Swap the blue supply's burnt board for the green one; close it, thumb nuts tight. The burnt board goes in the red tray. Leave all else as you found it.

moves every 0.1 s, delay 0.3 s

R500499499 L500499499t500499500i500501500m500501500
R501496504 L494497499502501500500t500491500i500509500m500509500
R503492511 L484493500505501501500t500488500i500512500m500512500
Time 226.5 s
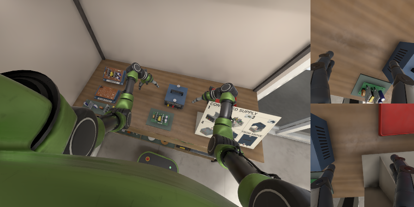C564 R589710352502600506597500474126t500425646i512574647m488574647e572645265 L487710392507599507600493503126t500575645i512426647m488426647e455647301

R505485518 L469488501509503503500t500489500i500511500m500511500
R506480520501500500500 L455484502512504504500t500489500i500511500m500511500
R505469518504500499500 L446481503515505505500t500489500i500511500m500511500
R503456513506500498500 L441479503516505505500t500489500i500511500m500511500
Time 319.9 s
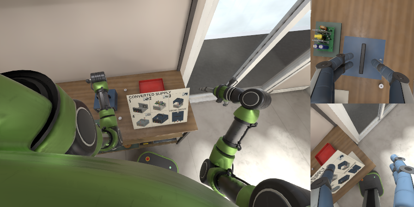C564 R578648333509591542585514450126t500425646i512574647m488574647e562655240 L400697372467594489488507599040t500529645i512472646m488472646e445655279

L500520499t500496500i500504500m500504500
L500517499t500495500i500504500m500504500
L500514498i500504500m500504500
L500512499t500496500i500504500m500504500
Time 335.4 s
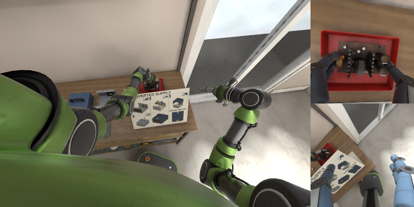C564 R578648333509591542585514450126t500425646i512574647m488574647e561655239 L491728411503596526599493512106t500560646i512438647m488437647e460637317

hold
hold
hold
hold
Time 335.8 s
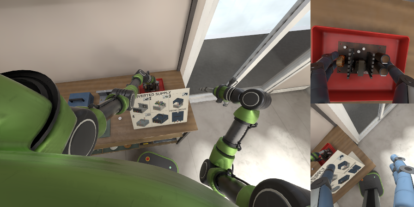C564 R578648333509591542585514450126t500425646i512574647m488574647e561655239 L491733411503596527599493513106t500561646i512438647m488437647e460634322

Lt500488502i500511502m500512502
L500500497t500496501i500504501m500504501
L500499497t500501500i500499500m500499500
L500498497t500502500i500498500m500498500
L500497497t500503500i500497500m500497500
L500496498t500504500i500496500m500496500
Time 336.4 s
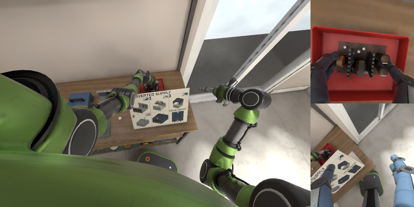C564 R578648333509591542585514450126t500425646i512574647m488574647e561655240 L491733411503596527599493513108t500562646i512437647m488436647e460634322

L500492498t500511500i500491500m500492500
L500486498i500494500m500494500
L500474498i500496500
L499463498
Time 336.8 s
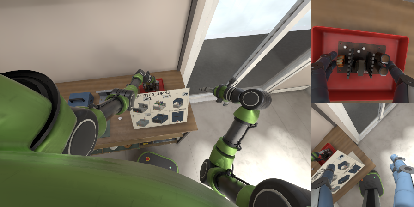C564 R578648333509591542585514450126t500425646i512574647m488574647e561655239 L491732411503596526599493513120t500568646i512431647m488430646e460635320

L499452498
L498445498
L494443495
L486446491501500500500
